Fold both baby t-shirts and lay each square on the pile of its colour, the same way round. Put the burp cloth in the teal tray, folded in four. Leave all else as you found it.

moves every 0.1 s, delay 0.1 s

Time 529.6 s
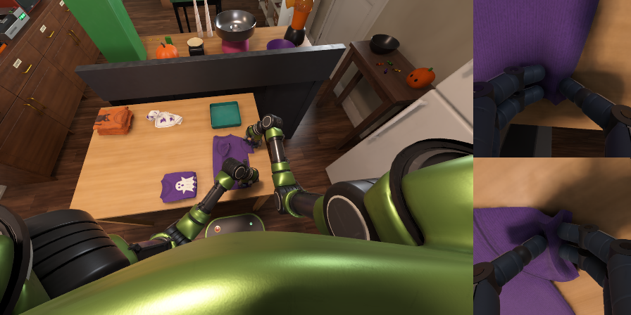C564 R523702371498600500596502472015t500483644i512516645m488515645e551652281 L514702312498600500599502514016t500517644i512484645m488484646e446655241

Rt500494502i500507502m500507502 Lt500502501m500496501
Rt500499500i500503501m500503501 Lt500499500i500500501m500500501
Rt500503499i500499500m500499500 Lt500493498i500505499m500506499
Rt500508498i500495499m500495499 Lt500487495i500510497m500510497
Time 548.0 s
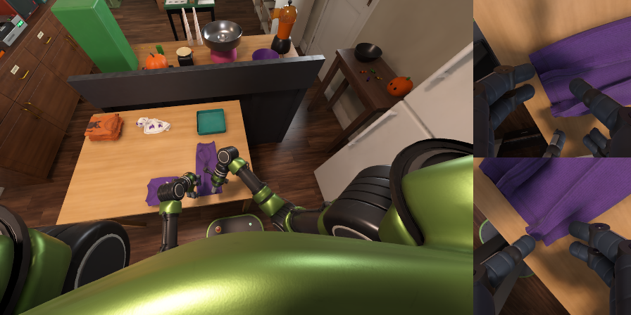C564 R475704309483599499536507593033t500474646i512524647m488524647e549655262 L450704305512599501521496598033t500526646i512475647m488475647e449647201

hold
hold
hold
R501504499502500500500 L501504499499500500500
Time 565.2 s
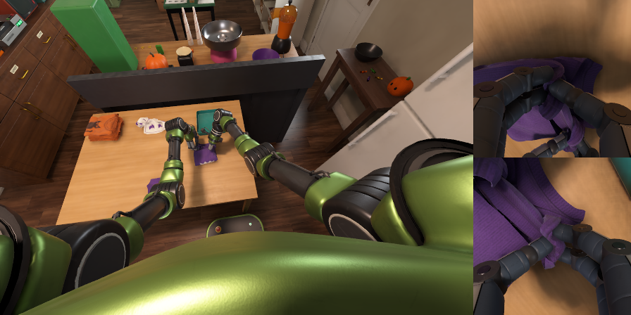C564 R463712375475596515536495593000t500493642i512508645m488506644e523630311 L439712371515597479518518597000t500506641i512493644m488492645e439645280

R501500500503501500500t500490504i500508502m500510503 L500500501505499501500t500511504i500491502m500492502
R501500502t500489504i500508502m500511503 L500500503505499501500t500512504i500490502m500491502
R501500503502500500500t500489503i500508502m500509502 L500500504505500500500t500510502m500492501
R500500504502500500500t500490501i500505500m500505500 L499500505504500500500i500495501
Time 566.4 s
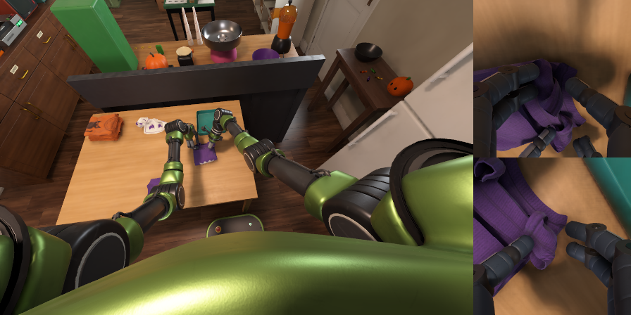C564 R463712381475595521537490592031t500473646i512521647m488521647e522627315 L437713378514599491516507599026t500522646i512479647m488479647e439645280

R500482503t500502499i500501500m500501500 L500482503t500502500i500499500m500499500
R501473496500500500500 L502473495502501500500
R503468487498499500500t500499500i500503500m500504500 L504468485503502501500t500504500i500496500m500496500
R505471475497499499500i500503500 L506471473504503501500
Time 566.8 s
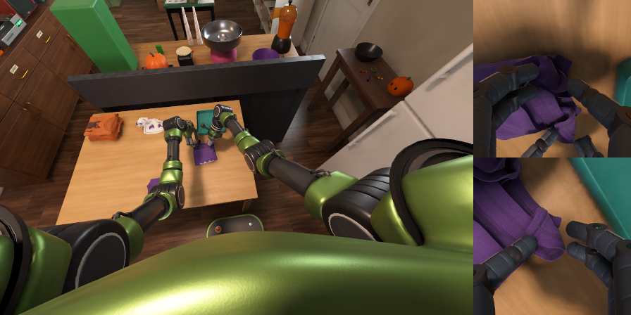C564 R463705380475595520537490592030t500475645i512522647m488522647e524630311 L437705377513599493517505598029t500524646i512478647m488478647e440646277

R506478468496499499500t500497500i500505500m500505500 L508478464504504501500t500503500i500496500m500496500
R507488462496499499500t500497500 L509488458503504500500t500503500i500497500m500497500
R506495461497500499500t500496500i500504500m500503500 L509495457t500503500i500496500m500496500
R505500462498500498500 L509500458t500503500
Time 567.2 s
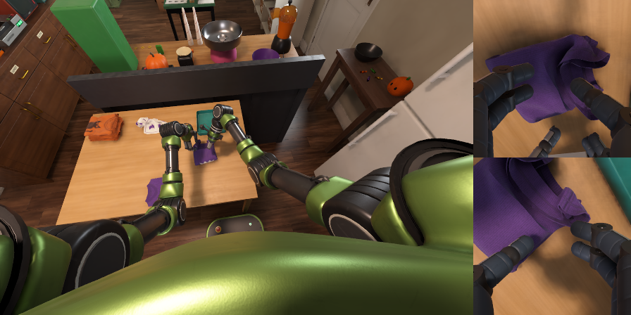C564 R465699371476596516536493593037t500472645i512527647m488527647e527637305 L439699366512599497520501598036t500527646i512474647m488474647e441651267

R504502465498501498500m500502500 L508503461500501500500
R504503471499501498500 L506503468
R504502478 L504503476
R502501487 L503501486
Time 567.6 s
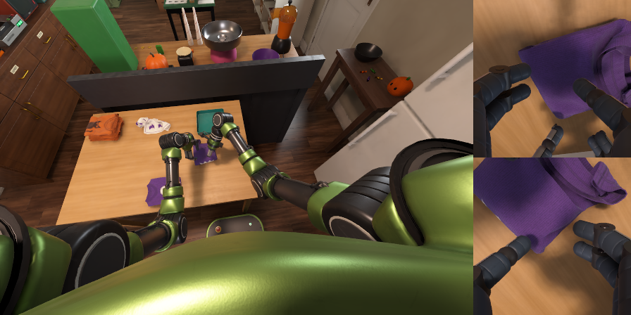C564 R466700360478596515537494593041t500470645i512529647m488529647e530643295 L442700354512599497521500598041t500530646i512471647m488471647e443654254

hold
L501500498
hold
R501500499
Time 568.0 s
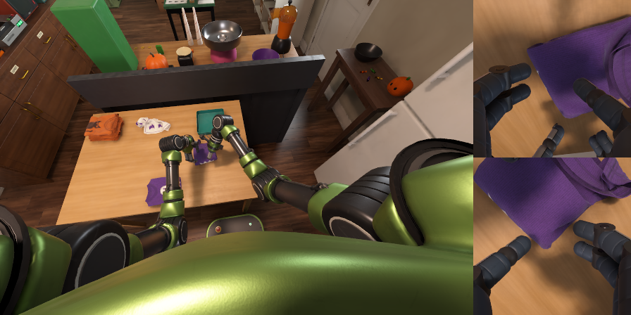C564 R466700357479597515537494593041t500470645i512529647m488529647e531645292 L442701351512599497522501598041t500530646i512471647m488471647e443654251

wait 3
R501500499
hold
hold
R500503498500500499500 L501504499
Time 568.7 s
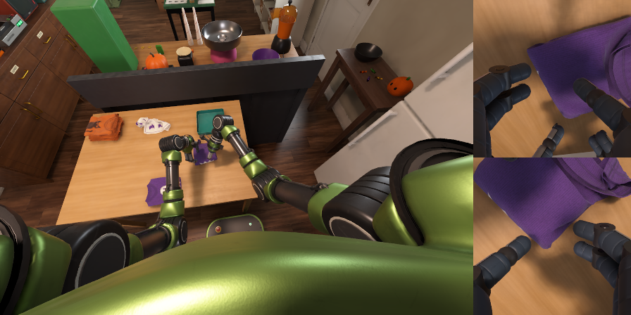C564 R466701357479597515537494593041t500470645i512529647m488529647e531645292 L442701351512599497522501598041t500530646i512471647m488471647e443654251

R500508498499499499500 L501509498500499500500
R499515498 L501515497499498500500
R499519498499498500500 L501519497499497500500
R498522497499498500500 L501522497499496500500
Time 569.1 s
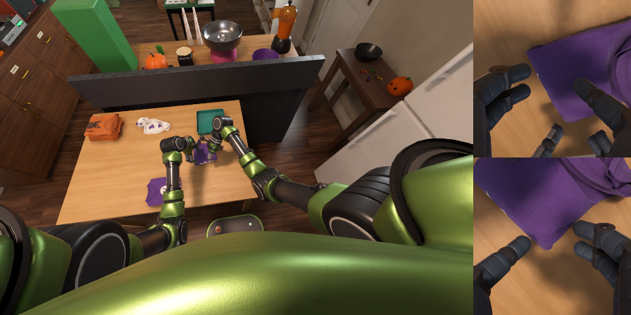C564 R466703357479597514536494593041t500470645i512529647m488529647e531644293 L442703351513599496521501598041t500530646i512471647m488471647e444655251

R498522497499497500500 L501523497499496500500
R498521497499497500500 L501522497499496500500
R499519498 L501519497
R499515498499498500500 L501515497500498500500
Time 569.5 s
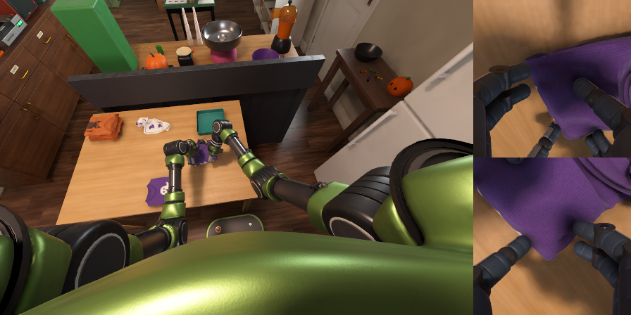C564 R465711356479597512533496594041t500470645i512529647m488529647e529643294 L442711350513599495516503599041t500530646i512471647m488471647e444655250

R500510498 L501510498
R500505499 L501507498500499500500
R500504499i500501500 Lt500501500
hold
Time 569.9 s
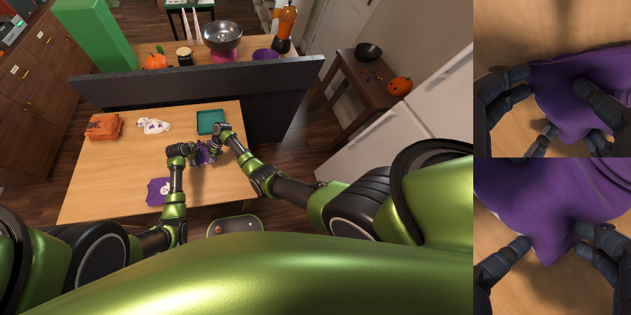C564 R465716356479597511531496595041t500470645i512529646m488529647e528642296 L443715350513599496514502599041t500529645i512471647m488471647e444655250

R500502499
hold
Lt500502501
hold
Ri500501501
Rm500499500 Lm500501500
Rt500505499i500497500m500495499 Lt500496500i500504499m500504499
Rt500510498i500493499m500492498 Lt500491498i500508498m500508498
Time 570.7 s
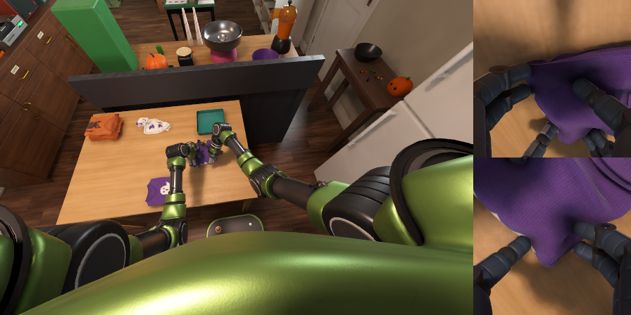C564 R465716356479597511532496595041t500470645i512529646m488529647e528642296 L443715351513599497514502599041t500529645i512471647m488471647e444655250

Rt500513496i500491498m500490497 Lt500488497i500510498m500510498
Rt500512497i500489498m500490498 L501504498t500488497i500510498m500510498
L501502498
Rt500502500i500495500m500497500 Lt500497500i500504500m500504500
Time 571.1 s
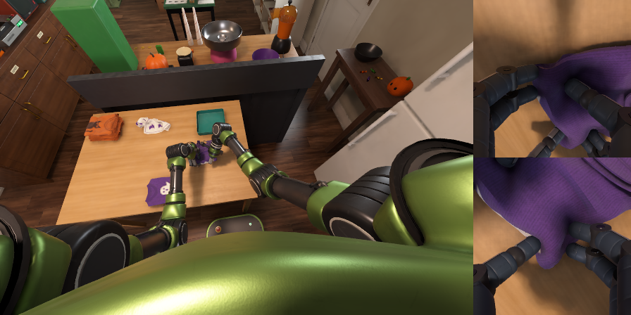C564 R465716356479597511532496595022t500482642i512523645m488519645e528642296 L443716350513599496514502599022t500519642i512480645m488480645e444655249

Rt500499502m500500501 Lt500500502i500501501m500501501
Ri500499501m500501501 Lt500501502i500500501m500500501
Rt500497502i500500501m500503501 Lt500504502i500498501m500497501
Rt500495502i500501502m500504502 Lt500505502i500497501m500497501
Lt500505502i500496501m500496501
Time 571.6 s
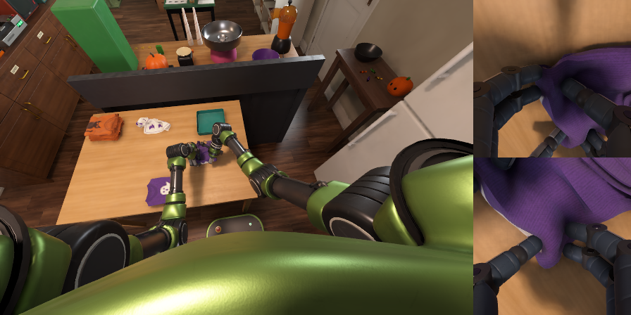C564 R465716356479597511531496595021t500481645i512521646m488518645e528642296 L443716350513599496514503599019t500518643i512482646m488482646e444655249

Rt500500501i500501501m500501501 Lt500502501i500500501m500501500
Rt500506498i500498499m500496498 Lt500498500i500504499m500504499
Rt500511496i500494498m500492497 Lt500494498i500507498m500508498
Rm500493498 Lt500493498i500507498m500507498
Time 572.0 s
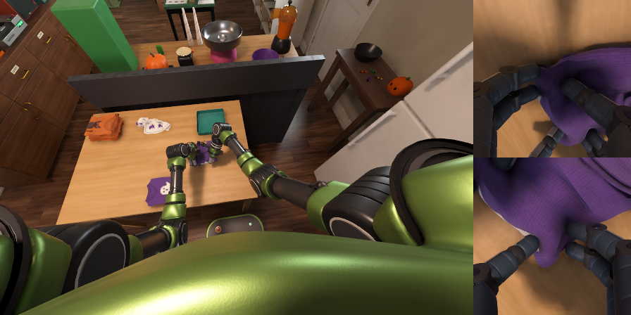C564 R465716356479597511531496595021t500481645i512521646m488518646e528642296 L443716350513599496514502599018t500517644i512482646m488482646e444655250

R501501499t500511496i500491498m500492498 Lt500490496i500510497m500510497
Rt500512495i500489497m500491497 Lt500491497
Rt500516492i500485495m500488495 Lt500487495i500511496m500511496
Rt500514494i500487496m500489496 Lt500489496
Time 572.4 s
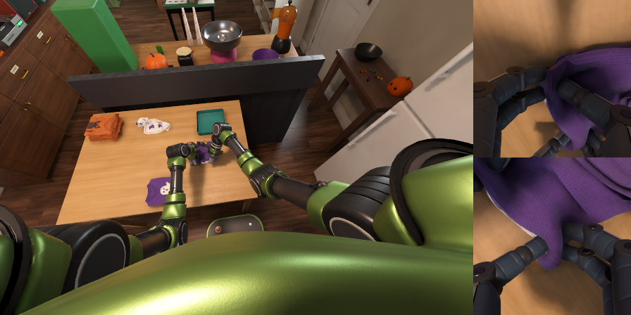C564 R465716356479597511531496595006t500490641i512515644m488511644e528642296 L443716350513599495514503599006t500511641i512488644m488488644e444655249

Rt500516492i500485495m500487495 Lt500485493i500513495m500513495
Rt500517492m500486495
Rt500519490i500483493m500484493 Lt500481490i500516493m500516493
Rt500520489m500483493 Lt500480490i500517493m500517493
Ri500483493
Lm500517492
Ri500483493m500483492 Lt500480489i500518492m500518492
Rt500521489
hold
hold
Lt500479489
Ri500482492m500482492
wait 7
R501494500 L500494500
R501487501501500500500 L499487501
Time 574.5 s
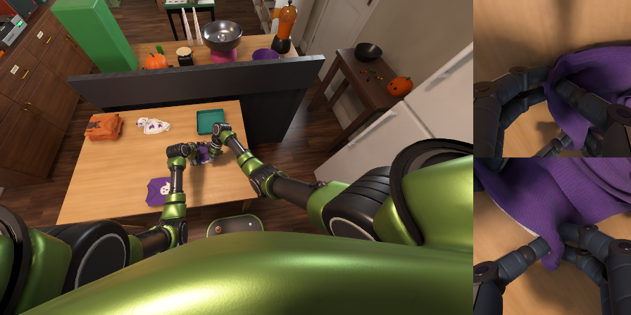C564 R465716356479597511531496595003t500491642i512513644m488510645e528642296 L443716350513599495514503599003t500509642i512490644m488490645e444655250

R501477503502500500500 L499477503500501500500m500519491
R501471503502501501500 L499470503500502500500
R500466504503501502500 L500465504500503500500
R501465503503501502500 L500464504501503500500
